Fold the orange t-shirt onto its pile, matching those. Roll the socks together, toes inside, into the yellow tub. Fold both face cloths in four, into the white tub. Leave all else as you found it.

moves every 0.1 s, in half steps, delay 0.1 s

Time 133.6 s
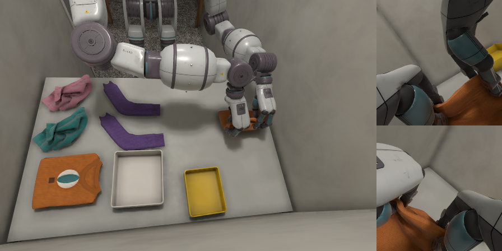C565 R567685337498600505528505404002t522543654i531565655m506565655e444622363 L595685341508591458482542589003t521460654i531436655m505438655e558683490

R496478516496500497500 L498480516
R497478518 L497478518496500499500
R497474518496500499500e497488491 L499474520496500499500
R495470521496500499500e495484491 L499470522496500499500
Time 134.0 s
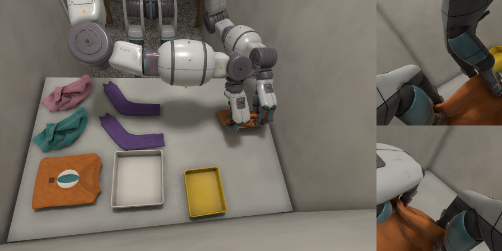C565 R567680340500600503528503404002t522543654i531565655m506565655e443621363 L595680344509590457482544588003t521460654i531436655m505438655e558682493

R494464523494500499500 L497466522496500499500
R494460527494500499500 L496460526494500499500
R492460529494500499500 L496460530494500499500
R489454533492500499500 L493454533494500499500
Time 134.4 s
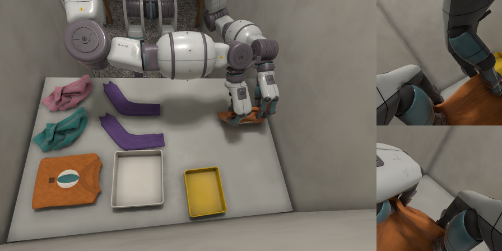C565 R566673344501600499528499404002t522543654i531565655m506565655e442619361 L594673349509588454482547587003t521460654i531436655m505438655e558682497

R489448535490500499500e494482489 L491450535494500497500
R487450530490500499500e494480489 L487452530492500497500
R485454522492500499500e491482491 L487454522492500499500t503469489
R482460511494500499500e485484492 L484460510494500499500
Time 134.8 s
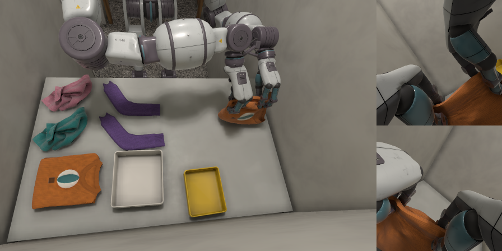C565 R563664351502600492528492404002t522543654i531565655m506565655e440616359 L592664355511586450483551584003t522460654i531436655m505438655e558681502

R478466501496500499500e481486491 L480470501496502499500
R471472494496500499500e473488490 L471474492496502499500
R463476490e465488491 L465478491496502499500
R459480488498502500500e461490492 L459478488
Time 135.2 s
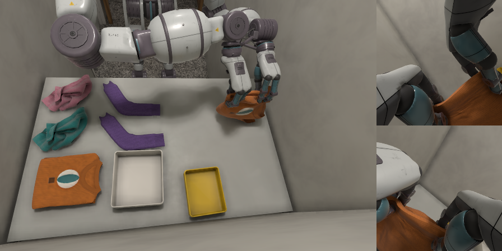C565 R559656351503599488528488405002t522543654i531565655m506565655e436613358 L588657356510584447484554582002t522459654i531436655m505438655e556682502

R457482488498502500500e459490492 L458482486498500498500e492504487
R460488486e458492494 L460486484498500498500e509500493
R462490484498500500500e458492494 L464490484496502499500e507500493
R466492483 L468492483e490504486
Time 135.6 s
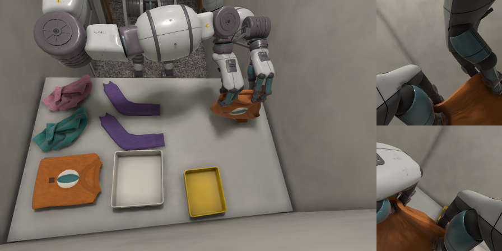C565 R551653349504599487527486405002t522543654i531565655m506565655e428611356 L581653354511583446484556582002t522459654i531436655m505438655e554683499

R468494483498500500500 L468496483e480506483
R470492483 L470496483e483506481
R474498484 L474498484498500500500e501502490
R483500491 L485500490e510500498
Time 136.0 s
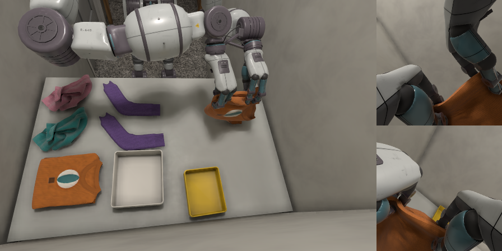C565 R544651345504599485527485405002t522543654i531565655m506565655e421609356 L573651350510582444485557581002t522459654i531436655m505438655e552684496

R495498495498502500500
hold
hold
hold
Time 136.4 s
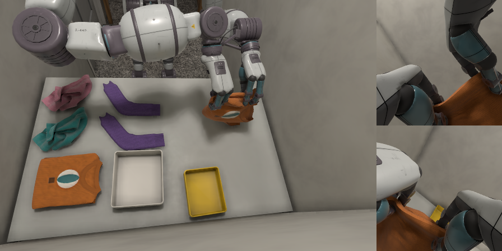C565 R542651344504599485526484405002t522543654i531565655m506565655e419610355 L571651349510582443485557580002t522459654i531436655m505438655e553684495

hold
hold
hold
hold
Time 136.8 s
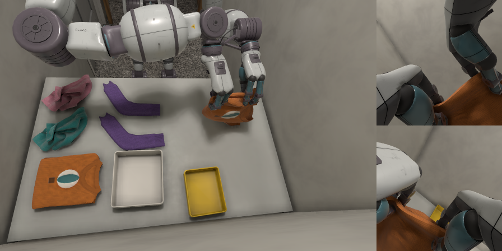C565 R542651344504599485526484405002t522543654i531565655m506565655e419610355 L571651349510582443485558580002t522459654i531436655m505438655e553684495

hold
hold
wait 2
R491498495 L491500493
R482498487498500500500 L482498485498502500500
